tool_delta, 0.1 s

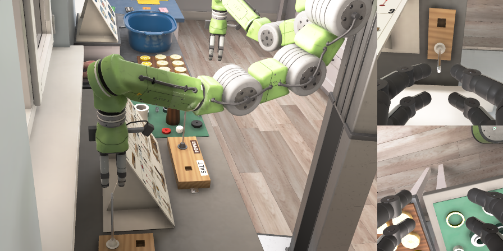R 163 698 1747, 0 100 0, -4 0 -100, 60, tips 18 -38 146, 18 38 147, -18 38 147, -18 -38 147. L -123 651 836, 1 100 1, 19 0 -98, 20, tips 18 18 147, 18 -18 147, -18 -18 146, -18 18 146. Base. Camera 887, 4 51 86, 100 -8 0

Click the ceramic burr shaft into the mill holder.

R500499500500500500501t500500500i500500500m500500500r500500500 L501500512499499500501t500500499i500500500m500500500r500500500 B500500500
